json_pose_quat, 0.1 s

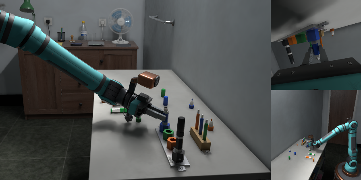R 772 -55 69, 73 -63 -26, 65 76 0, 22. Camera 379 -904 478, 30 90 -32, 95 -30 3
{"arm": {"position": [0.772, -0.055, 0.069], "rotation": [0.571, 0.276, 0.743, -0.215], "gripper": 0.022}}

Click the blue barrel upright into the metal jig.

{"arm": {"position": [0.771, -0.055, 0.071], "rotation": [0.574, 0.275, 0.741, -0.216], "gripper": 0.034}}
